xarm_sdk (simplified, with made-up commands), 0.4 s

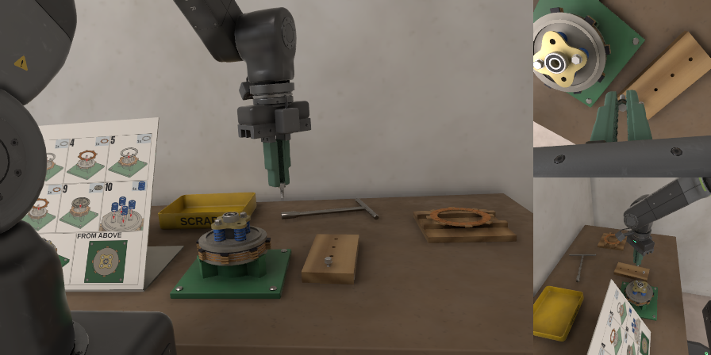R 467 -203 976, 0 0 -100, 69 -73 0, 8. Base. Camera -218 -307 1128, 96 17 -21, 16 -98 -8
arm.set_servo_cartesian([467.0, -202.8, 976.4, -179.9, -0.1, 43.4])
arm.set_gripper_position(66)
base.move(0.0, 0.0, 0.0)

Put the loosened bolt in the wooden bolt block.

arm.set_servo_cartesian([473.3, -258.9, 911.8, -180.0, 0.1, 15.1])
arm.set_gripper_position(4)
base.move(0.1, -0.1, 0.0)
